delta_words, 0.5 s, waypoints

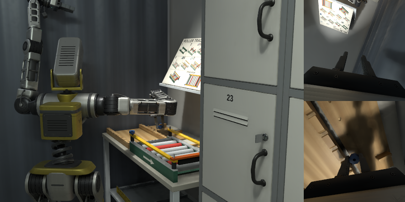R 47 491 2023, 11 99 6, 97 -12 20, 27. L -445 -207 1925, 90 28 34, -38 13 91, 41. Camera 551, 0 16 99, 100 1 0

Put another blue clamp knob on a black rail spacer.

R right 25 up 65 near 159 tipnear 2 ccw 12 close 27 L right 0 tipaway 0
